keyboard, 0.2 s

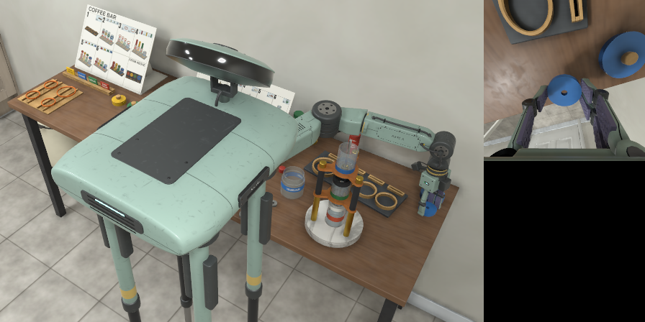R 638 1188 1131, 6 99 -9, 80 0 59, 55. Base. Camera 1253, 1 66 75, 100 -2 0

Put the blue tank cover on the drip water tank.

> a2 r36 x6
